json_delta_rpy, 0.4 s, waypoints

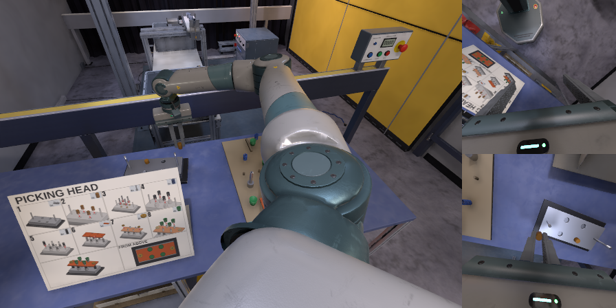R 579 -552 136, 0 0 -100, 71 71 0, 17. L 498 155 367, 0 0 -100, 0 100 0, 128. Base. Head -62 45. Camera 94 -74 719, 33 -63 -70, -89 -46 0

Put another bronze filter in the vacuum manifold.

{"right": {"position": {"x": 66.1, "y": 49.2, "z": -37.8}, "rotation": {"roll": 0.1, "pitch": -0.4, "yaw": 7.2}, "grip": 0.00}, "left": {"position": {"x": 0.1, "y": 0.0, "z": -0.1}, "rotation": {"roll": -0.1, "pitch": 0.0, "yaw": 0.0}}}
